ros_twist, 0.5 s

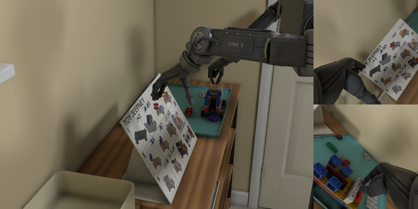R 314 -418 907, 0 0 -100, 99 -16 0, 0, tips 13 32 104, 13 47 106, 5 37 63, -9 33 56, -18 33 50. L 483 258 1119, 0 0 -100, -91 42 0, 81, tips 13 10 103, 18 -89 104, 3 -90 105, -11 -90 102, -24 -88 86. Base. Camera 465 1296 1570, 6 -91 -41, -100 -6 -1

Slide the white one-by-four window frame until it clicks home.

right_twist: {linear: {x: -0.001, y: 0.003, z: -0.007}, angular: {x: -0.01, y: 0.00, z: -0.01}}
right_gripper: {position: 0.000}
right_thumb: {thumb_x: 0.000, thumb_y: 0.000, thumb_z: 0.000}
right_index: {index_x: 0.000, index_y: 0.000, index_z: 0.000}
right_middle: {middle_x: 0.000, middle_y: 0.000, middle_z: 0.000}
right_ring: {ring_x: 0.000, ring_y: 0.000, ring_z: 0.000}
right_little: {little_x: 0.000, little_y: 0.000, little_z: 0.000}
left_twist: {linear: {x: 0.000, y: 0.000, z: 0.000}, angular: {x: 0.00, y: 0.00, z: 0.00}}
left_gripper: {position: 0.081}
left_thumb: {thumb_x: 0.000, thumb_y: 0.000, thumb_z: 0.000}
left_index: {index_x: 0.000, index_y: 0.000, index_z: 0.000}
left_middle: {middle_x: 0.000, middle_y: 0.000, middle_z: 0.000}
left_ring: {ring_x: 0.000, ring_y: 0.000, ring_z: 0.000}
left_little: {little_x: 0.000, little_y: 0.000, little_z: 0.000}
cmd_vel: {linear: {x: 0.000, y: 0.000}, angular: {z: 0.000}}
